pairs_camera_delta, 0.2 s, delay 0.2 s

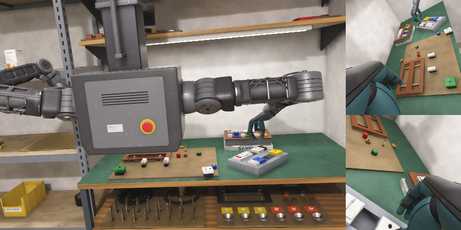R 415 113 1398, 9 98 20, -63 -10 77, 23, tips 15 28 125, 24 66 125, 6 66 125, -10 40 66. L -469 -29 1334, 7 97 22, -91 16 -38, 96, tips 15 12 123, 21 -106 124, 4 -106 125, -13 -107 122. Base. Camera 538, -8 -97 -21

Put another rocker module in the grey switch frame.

R: position x=+0 y=+1 z=+0 grip=+44 thumb thumb_x=+0 thumb_y=-39 thumb_z=-1 index index_x=-6 index_y=+39 index_z=-1 middle middle_x=+0 middle_y=-24 middle_z=-45 ring ring_x=+0 ring_y=+0 ring_z=+0 | L: position x=+0 y=+0 z=+0 | base forward=+0 left=+0 turn_left=+0.0
